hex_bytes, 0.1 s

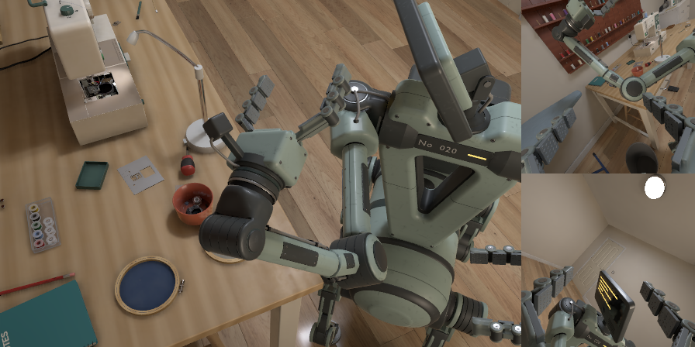R 55 415 515, 38 -24 90, 75 -49 -44, 116. L 289 619 302, -92 30 24, 31 22 93, 116. Camera 913, -1 77 64, 100 1 0

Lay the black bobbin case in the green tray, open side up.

7FD7EB8008307FF7FF584800800800800800800000
